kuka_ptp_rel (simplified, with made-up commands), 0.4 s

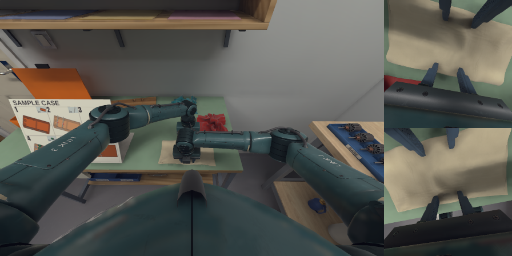R joints 60 11 -92 90 52 -81 84, 406 21 16, 14 0 -99, -2 -100 0, 45. L joints 73 1 -103 47 92 -75 -134, 513 19 15, -14 1 -99, 2 100 1, 47. Torso joints 470. Base. Head 0 48. Camera 107 0 576, 67 0 -74, 0 -100 0

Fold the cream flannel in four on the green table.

R: PTP_REL {A1 0.03, A2 0.07, A3 0.01, A4 0.17, A5 -0.08, A6 0.00, A7 0.06}
R: GRIP(41.1)
L: PTP_REL {A1 0.01, A2 0.09, A3 0.04, A4 0.25, A5 -0.04, A6 0.06, A7 0.07}
L: GRIP(42.9)
